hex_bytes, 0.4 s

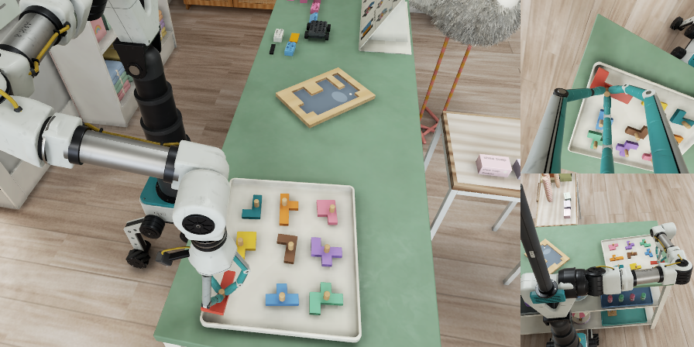R -104 764 360, -1 100 0, 28 0 96, 7, tips 0 -10 197, 9 4 198, -9 5 198. Base. Camera 1660, -3 75 66, 100 3 0

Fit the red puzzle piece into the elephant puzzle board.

7E08B77BF7FE8027F1EAC800800800800800800800800800800800800
